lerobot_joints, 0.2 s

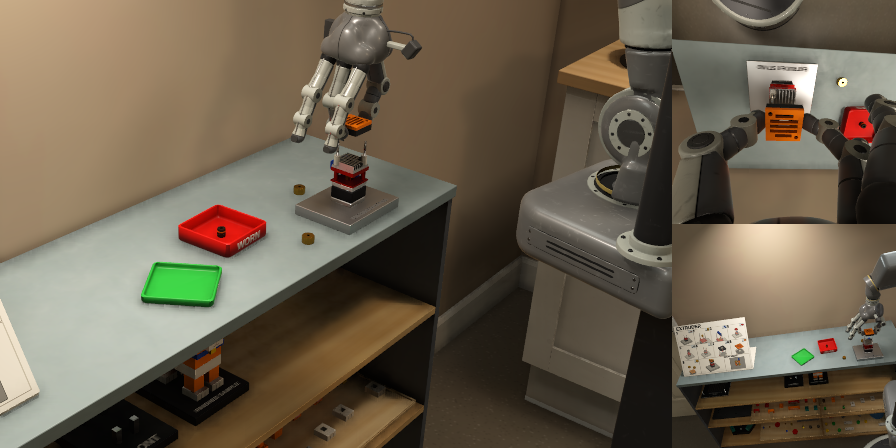R joints -6 8 25 115 -20 67 -88, 444 223 156, -1 3 -100, -19 98 3, 38, tips 0 -32 176, 30 100 173, 0 29 178, -30 101 174. Torso joints 663. Camera -645 1317 757, 64 -63 -45, -68 -73 6
{"j1.pos": -6.0, "j2.pos": 7.8, "j3.pos": 24.7, "j4.pos": 114.9, "j5.pos": -20.0, "j6.pos": 67.5, "j7.pos": -87.9, "grip.pos": 25, "thumb_x.pos": 0.0, "thumb_y.pos": -31.9, "thumb_z.pos": 175.9, "index_x.pos": 30.3, "index_y.pos": 100.0, "index_z.pos": 173.5, "middle_x.pos": 0.0, "middle_y.pos": 29.2, "middle_z.pos": 177.8, "ring_x.pos": -30.3, "ring_y.pos": 101.0, "ring_z.pos": 173.6, "t1.pos": 663.0}

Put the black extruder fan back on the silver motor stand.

{"j1.pos": -6.2, "j2.pos": 8.1, "j3.pos": 24.7, "j4.pos": 115.3, "j5.pos": -20.1, "j6.pos": 66.6, "j7.pos": -87.3, "grip.pos": 15, "thumb_x.pos": 0.0, "thumb_y.pos": -27.7, "thumb_z.pos": 175.1, "index_x.pos": 30.3, "index_y.pos": 99.9, "index_z.pos": 173.5, "middle_x.pos": 0.0, "middle_y.pos": 21.6, "middle_z.pos": 175.9, "ring_x.pos": -30.3, "ring_y.pos": 101.4, "ring_z.pos": 173.3, "t1.pos": 663.1}
